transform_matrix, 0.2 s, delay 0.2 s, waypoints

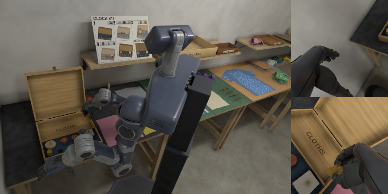R 446 -34 128, 0 -1 -100, 97 -26 0, 18, tips 16 29 124, 24 62 125, 5 62 126, -10 43 56, -22 42 51. L 309 382 194, 0 0 -100, -91 -42 0, 96, tips 15 12 123, 21 -106 124, 4 -106 125, -13 -107 122, -28 -104 102. Base. Camera -90 742 996, 21 -78 -59, -92 -36 15
right matrix: 0.262 0.965 0.001 0.446 0.965 -0.262 -0.005 -0.034 -0.005 0.003 -1.000 0.128; gripper: 0.018; thumb: 0.016 0.029 0.124; index: 0.024 0.062 0.125; middle: 0.005 0.062 0.126; ring: -0.010 0.043 0.056; little: -0.022 0.042 0.051
left matrix: 0.422 -0.906 0.005 0.309 -0.906 -0.422 -0.004 0.382 0.006 -0.002 -1.000 0.194; gripper: 0.096; thumb: 0.015 0.012 0.123; index: 0.021 -0.106 0.124; middle: 0.004 -0.106 0.125; ring: -0.013 -0.107 0.122; little: -0.028 -0.104 0.102
base: 0.000 0.000 0.000

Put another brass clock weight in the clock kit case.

right matrix: 0.198 0.980 -0.003 0.449 0.980 -0.198 0.002 0.088 0.002 -0.003 -1.000 0.128; gripper: 0.004; thumb: 0.017 0.048 0.118; index: 0.023 0.055 0.123; middle: 0.005 0.052 0.122; little: -0.021 0.041 0.052
left matrix: 0.412 -0.911 0.003 0.309 -0.911 -0.412 -0.004 0.382 0.004 -0.001 -1.000 0.195
base: 0.000 0.000 -0.001
